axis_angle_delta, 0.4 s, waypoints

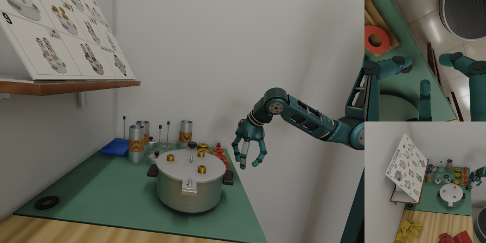R 399 -63 65, 0 0 -100, -53 85 -1, 48, tips 0 -32 152, 28 16 152, -28 16 152. Base. Camera 623 569 341, 2 -97 -22, -100 -4 7

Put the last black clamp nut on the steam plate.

position: 0.4 0.0 -0.2; rotation: 0.00 1.00 -0.08 0.3; gripper: 4.8; thumb: 0.0 0.0 0.0; index: 0.0 0.0 0.0; middle: 0.0 0.0 0.0
base: 4.8 0.0 0.1
